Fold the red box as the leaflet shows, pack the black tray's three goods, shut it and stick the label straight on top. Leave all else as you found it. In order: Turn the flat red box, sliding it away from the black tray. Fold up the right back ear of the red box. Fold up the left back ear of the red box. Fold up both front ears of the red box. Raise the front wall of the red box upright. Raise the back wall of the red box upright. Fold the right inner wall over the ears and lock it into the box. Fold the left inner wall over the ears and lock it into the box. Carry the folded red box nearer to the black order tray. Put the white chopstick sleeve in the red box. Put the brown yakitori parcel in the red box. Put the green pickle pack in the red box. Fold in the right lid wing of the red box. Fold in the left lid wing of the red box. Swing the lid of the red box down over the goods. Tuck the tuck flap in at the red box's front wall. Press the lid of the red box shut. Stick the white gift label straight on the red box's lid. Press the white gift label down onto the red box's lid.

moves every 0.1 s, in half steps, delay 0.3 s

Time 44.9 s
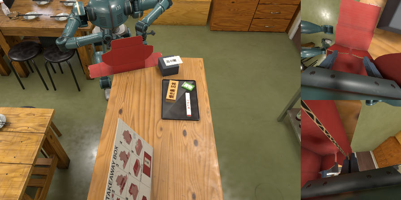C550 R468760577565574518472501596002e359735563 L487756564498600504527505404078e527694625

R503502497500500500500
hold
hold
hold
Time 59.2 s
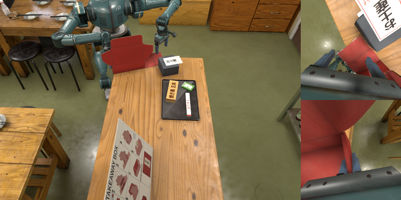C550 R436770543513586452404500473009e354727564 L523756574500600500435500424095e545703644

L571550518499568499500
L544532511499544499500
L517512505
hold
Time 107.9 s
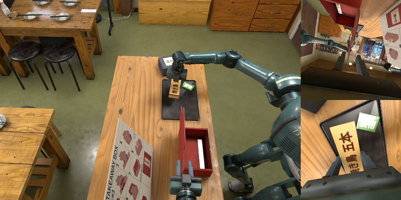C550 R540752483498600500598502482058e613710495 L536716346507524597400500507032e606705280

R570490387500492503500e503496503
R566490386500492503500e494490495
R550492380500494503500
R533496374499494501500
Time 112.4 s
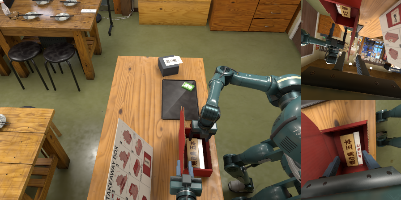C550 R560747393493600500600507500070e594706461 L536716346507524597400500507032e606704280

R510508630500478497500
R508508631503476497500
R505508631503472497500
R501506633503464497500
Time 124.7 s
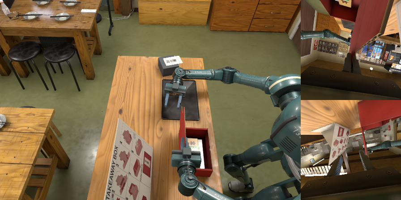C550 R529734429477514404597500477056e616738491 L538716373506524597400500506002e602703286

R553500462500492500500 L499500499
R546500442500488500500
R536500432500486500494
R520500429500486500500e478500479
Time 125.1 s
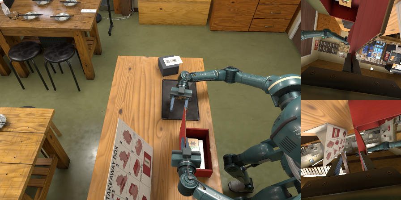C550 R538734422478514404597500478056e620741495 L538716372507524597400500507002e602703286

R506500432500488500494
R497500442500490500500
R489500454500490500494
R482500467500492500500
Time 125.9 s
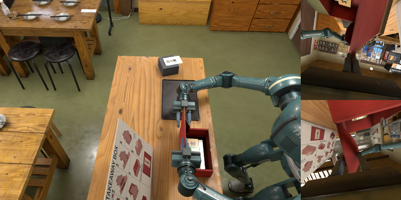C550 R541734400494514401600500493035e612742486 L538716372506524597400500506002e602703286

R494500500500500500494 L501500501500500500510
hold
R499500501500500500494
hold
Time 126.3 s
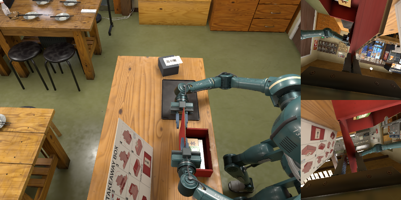C550 R539734399494514401600500494023e610741483 L538716372506524597400500506004e602703286

R499500501500502500494 L498500496500500500508
L492502468
R500500500500500500497 L484502438500500500508
L481502421500496500500
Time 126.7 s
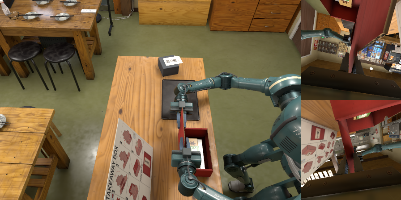C550 R539734399494514401600500494011e610741482 L538716372506524597400500506017e602703286

L476502423500488500514
L451510429500482500500
R499500499500502500497 L427524440503480500513
L441556458508482500500e485530516
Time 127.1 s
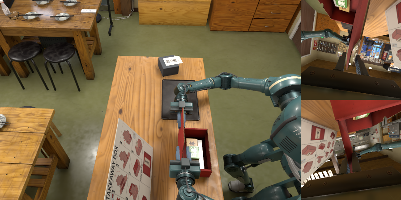C550 R539734399495514401600500494008e610741483 L535717360504524597400500504033e604704283

L472582471513488501506e500548497
L495578482514492502500
R500500500 L507560493511496502500
L530530500
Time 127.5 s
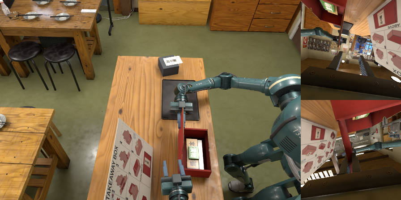C550 R539734399494514401600500494008e610741483 L524725349491521597400500491055e603708284

L551510504501502499500
L559500517500506500500
L558500532500510500500
L554500551500512500500
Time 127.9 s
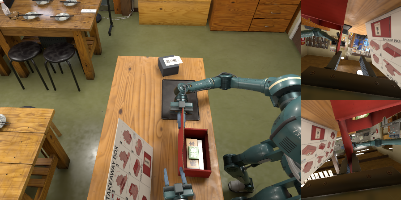C550 R539734399494514401600500494008e610741483 L527735347488514598401500488056e606717280

L546500562500514500494
L532500568500514500500e482494519
L518500566499512499500
L507500542499508499495
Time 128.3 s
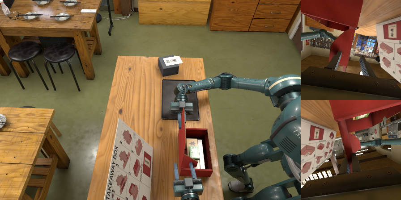C550 R540734399496514401600500496008e610741482 L538735354494514599400500494056e611716274

L503500517
hold
hold
R510502498502502516500 L513504501501500517500
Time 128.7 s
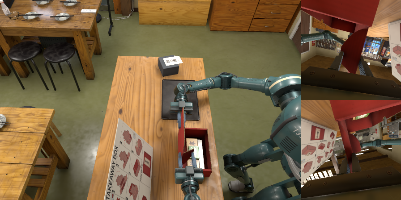C550 R539734399495514401600500495008e610741482 L541735365501514599400500501045e607716278

R523504496502502532500 L524508501500500533500
R534506496503502547500 L534514499494498547500
R537510496502502554500 L535518497490496554500
R539516496503502558500 L535524497489494558500
R537520496503502558500 L535526497486494558500
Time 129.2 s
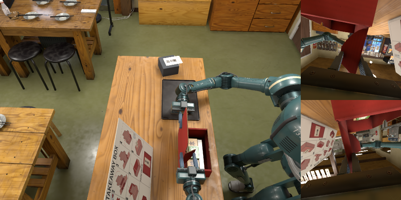C550 R542734399493514401599511495008e612742484 L544736365499514599401489501045e609717275

R534524496503502558500 L532530498486490558500e544510465
R531526496502502557500 L529530492486488556495e547508465
R524524498503502547500 L520516461489486544500e555504462
R516518498501502534500 L511490430490488531509e564494458
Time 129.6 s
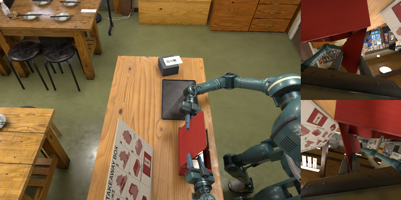C550 R550737399488513402587548495008e619748489 L551740364489520597413451500045e618719268

R508512500501502520500 L506444429479492519500e555466464
R506506500499500510500e508508500 L510406460465498511516e530432479
L517388505458498507500
R500502500 L522394540456494506500
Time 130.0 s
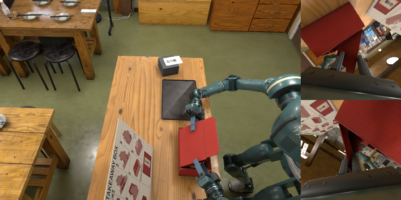C550 R555741398484510402566575497008e626754490 L555743357473522594434425498042e629720260

L523428560462484503500
L516464562469470501500e479392537
L513486562474462498500e479386549
L513488562477460498500
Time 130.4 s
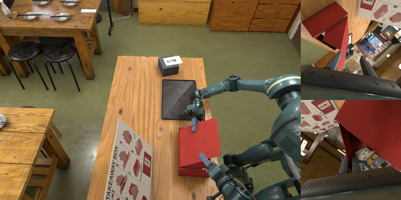C550 R555742398483510402563578497008e627755490 L559722356468545584439423518058e631704259

L512496572484460496500
L511504587493460493500e451420599
L515516586498466493500
L525528561501480496500
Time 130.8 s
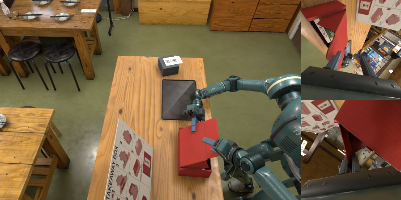C550 R555742398483510402563578497008e627755490 L562717369451560563434427519058e626681269

L529542530
L526554511
L514566505
R497494497497502497504 L494572503e469532509
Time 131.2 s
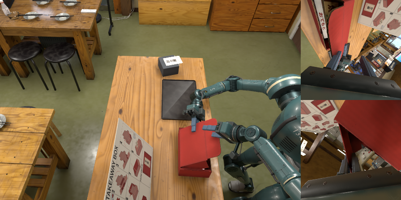C550 R556742398483510402563578497008e626755490 L566720385440564548429430506058e617669287

L475566504
L462556505
R501496496497502503500 L461550504
R508506497498500517500 L473546499
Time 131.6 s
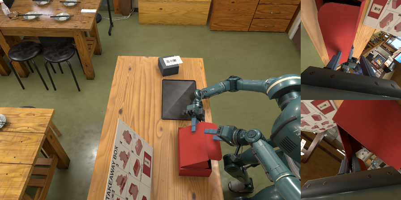C550 R556743398484510402562579498009e627755490 L568731386440564548429429505057e612673289

R517518497500498530500 L491538497500498500494
R518522498500498535500 L506534497
R517520497500498530510 L508526497500500500495
R511512497501498517500
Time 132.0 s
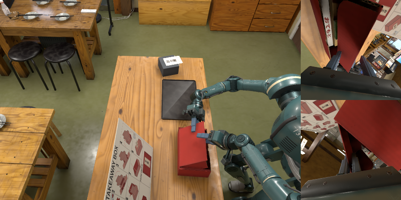C550 R556743398482509402558581497008e628756490 L562741387441564548429430505058e606679291

hold
R501500499500498500497
hold
hold
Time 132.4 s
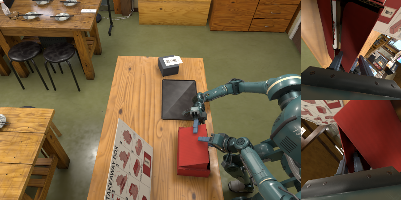C550 R558747398480506402541591498019e632760489 L564746387441565548428431505048e605683291

R502502507500500503506 L503500497
R505504524500500506500 L524502495e504498496
R507506548502500507500 L538506495501498501514e503502494
R506502569 L537518496
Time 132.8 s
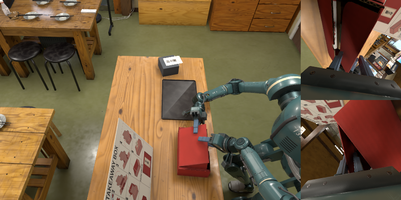C550 R558747398481506402541591498016e632760489 L564746387441565548428431505048e605683291

R504500583 L524526498500500500500
R503502596
R505494600 L504514498
R506474588 L507522498
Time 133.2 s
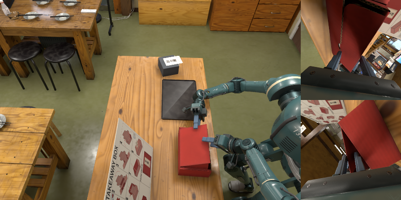C550 R559748406480506402537593498022e636760493 L570748386440564548429430504061e605684290

R503466564 L510536498
R501478531 L510544498
R500492508 L507544498
L504538498e490524505
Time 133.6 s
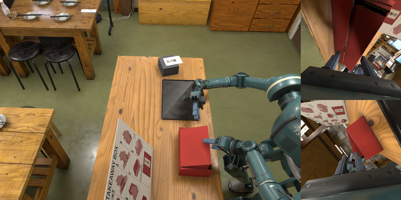C550 R561745426480506402537593498022e643756500 L572751386440564548429430505063e603688290

L503528500
R500500500
hold
hold
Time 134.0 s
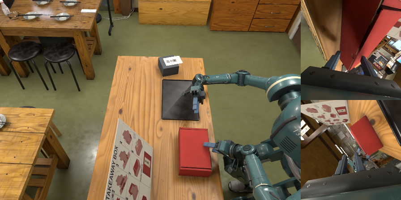C550 R561743430481506402537593498022e643754501 L573760386440564548429430505063e601694291

L493478487501502482494
L484448474503504467500
L474428470507504463494
L465430478508502469500e546430480
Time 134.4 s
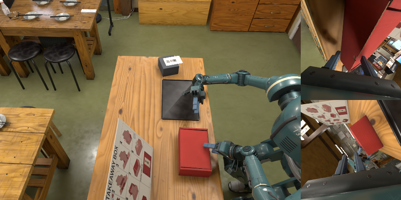C550 R561742430481506402537593498022e643754501 L573761386439563548430429504063e600695291

L454438484508502471494e526478481
Re500494503 L449446482505502469500e503530476
L438452472506504459494e485564478
L432462467508506450500
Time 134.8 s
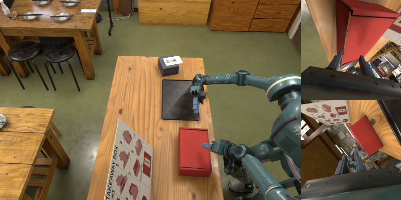C550 R561742430481506402537593498022e643754501 L568749381457574552415447504051e610680285

L430490464511506447494
L431516463512506446500
L452522472509506459494
L477512487
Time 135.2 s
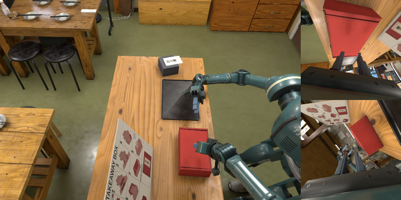C550 R561742430481506402537593498022e643753502 L556739375480580556404473504039e608689282

L496500499500500497494
hold
L499500499499498501494
hold
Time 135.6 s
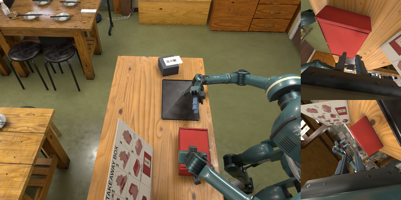C550 R561743430481506402537593498022e643753502 L546742370505579562400501508028e601698288

L500500500501500501494
hold
L500502500500500500500
hold
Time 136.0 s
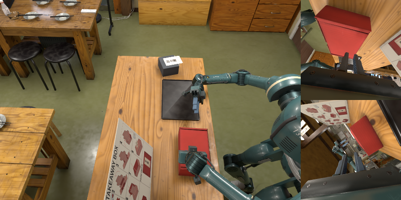C550 R561743430481506402537593498022e643753502 L546741369504579561400500507016e602698288

R499502501
R494502503503500500500
R487504507506502500500e492482509 L500500500500500500503
R481508515511504500500e489470514 L500500500500500500503
R475510523516506501500e486464517 L500500500500500500496
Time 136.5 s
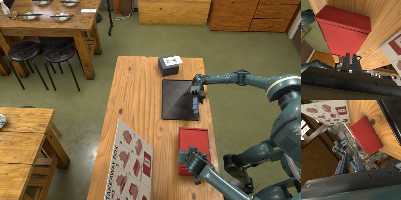C550 R561743430481506402537593498022e643753502 L546742369504579561400500507009e602698288

R470512532520506499500e486458517
R463512545523510499500e486450520
R459510561526514502500e489442523
R457510578528516502500e497438524
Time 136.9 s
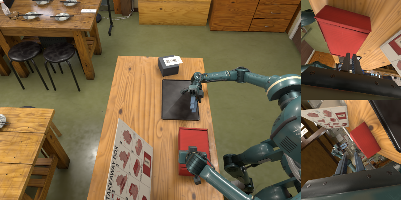C550 R557744433478513403537593504022e641748504 L546742370504579561400500507006e602698288

R456506596530520500500e502434524
R460502616530526500500e512434525
R463498636528530502500e521434525
R472492652528532502500e528434523
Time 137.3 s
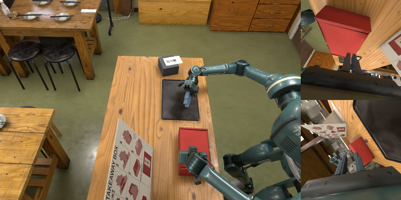C550 R549746445470530409538591517022e639737508 L546742369504579561400500507006e602698288

R482486665526536502500e535440522
R497484673523538502500e542448520
R514484675521538501500e547460517
R527484673518538501500e549470515
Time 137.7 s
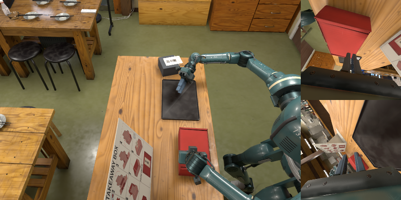C550 R541746472453546425542587527022e642723513 L546742369504579561400500507006e602698288

R538488664514538502500e551478513
R546492653511536502500e551484510
R552496637510532501500e545490507
R553500619506528500500e540494504 L500500500
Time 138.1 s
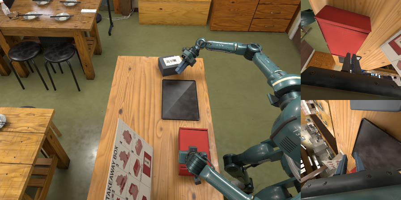C550 R544742509434555448548583527022e652714517 L546742370504579562400500507006e602698288

R551506600503526500500e535498503
R543508579503522500500e528500502
R534508557503516500500e521500501
R522506538501510499500e513500501
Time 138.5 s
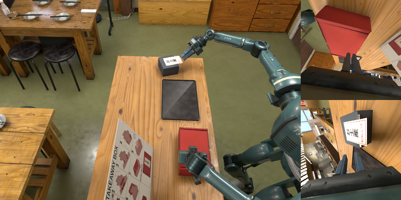C550 R554741538424557469553582520022e661712518 L546742369504579561400500507006e602698288

R512504519500506500500e507500501
R504502507500502500500e503500500
Re500500500
hold
